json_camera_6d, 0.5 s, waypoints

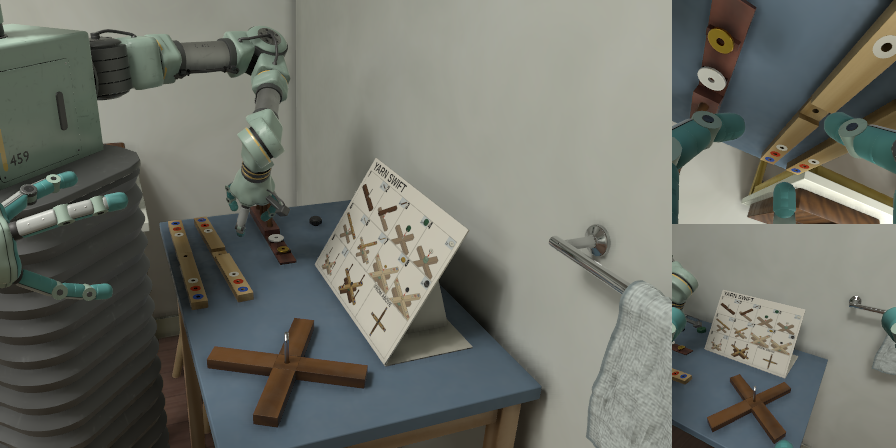R -277 1 726, 75 -19 63, 58 66 -48, 142, tips 0 -82 147, 71 41 147, -71 41 147. L -197 -14 1408, -22 60 77, -22 74 -64, 64, tips 0 41 146, 34 -20 146, -35 -20 146. Base. Camera 1477, 2 -91 -42
{"right": {"position": [-0.277, 0.001, 0.726], "rotation": [0.325, -0.725, -0.608, 0.576, 0.661, -0.481], "gripper": 0.142, "thumb": [0.000, -0.082, 0.147], "index": [0.071, 0.041, 0.147], "middle": [-0.071, 0.041, 0.147]}, "left": {"position": [-0.197, -0.014, 1.408], "rotation": [0.949, 0.312, 0.029, -0.222, 0.735, -0.640], "gripper": 0.064, "thumb": [0.000, 0.041, 0.146], "index": [0.034, -0.020, 0.146], "middle": [-0.035, -0.020, 0.146]}, "base": [0.000, 0.000, 0.000]}

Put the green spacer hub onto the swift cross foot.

{"right": {"position": [-0.278, 0.000, 0.727], "rotation": [0.324, -0.725, -0.607, 0.576, 0.660, -0.482], "gripper": 0.142, "thumb": [0.000, -0.082, 0.147], "index": [0.071, 0.041, 0.147], "middle": [-0.071, 0.041, 0.147]}, "left": {"position": [-0.132, -0.048, 1.513], "rotation": [0.956, 0.291, -0.016, -0.198, 0.607, -0.770], "gripper": 0.064, "thumb": [0.000, 0.040, 0.147], "index": [0.034, -0.020, 0.146], "middle": [-0.035, -0.020, 0.146]}, "base": [0.000, 0.000, 0.000]}
